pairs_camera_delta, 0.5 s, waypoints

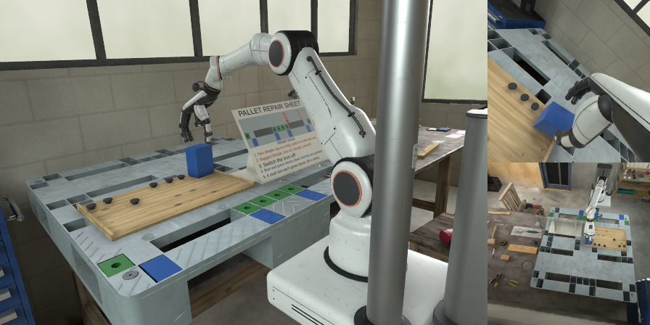R -182 -97 1281, 6 96 28, -77 -13 62, 86, tips 21 13 177, 34 120 178, 9 120 178, -14 58 94, -30 56 85. Base. Camera 1396, -6 -96 -28

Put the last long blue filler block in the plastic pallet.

position x=+0 y=+32 z=+13 rotation rx=+0.1 ry=+0.4 rz=+0.2 grip=-13 thumb thumb_x=+0 thumb_y=+8 thumb_z=+0 index index_x=+0 index_y=-8 index_z=+0 middle middle_x=+0 middle_y=-9 middle_z=+0 ring ring_x=+0 ring_y=+0 ring_z=+0 little little_x=+0 little_y=+0 little_z=+0 | base forward=+0 left=+0 turn_left=+0.0
